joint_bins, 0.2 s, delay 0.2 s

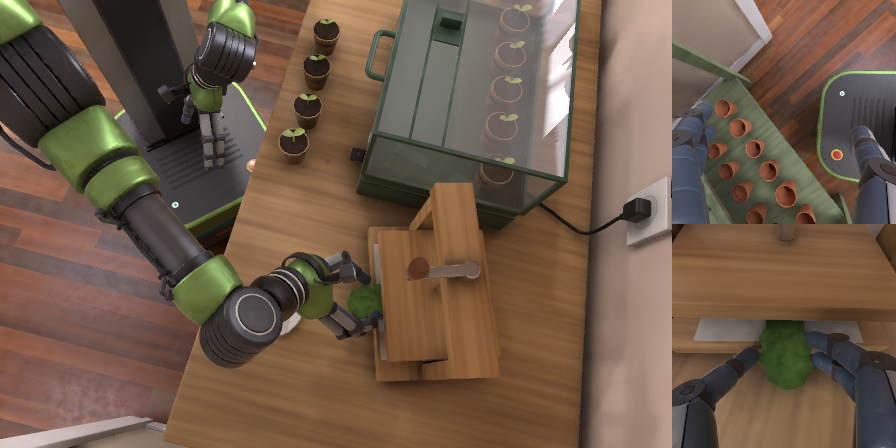R joints -11 47 35 54 -90 12, 737 73 897, 43 64 -64, 88 -45 14, 47, tips 0 -32 145, 12 28 146, -12 34 147. L joints -34 -19 110 30 -101 26, 282 -10 751, 25 -40 -88, -96 0 -27, 126, tips 0 75 145, 12 -74 147, -12 -74 147. Torso joints 626. Camera 791 -77 1593, -24 24 -94, 52 85 8

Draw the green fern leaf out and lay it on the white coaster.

131 118 149 128 119 134 62 128 128 128 128 128 128 128 128 128 128 128 128 128 128 128 255 128 128 128 128 128 128 128 128 128 128
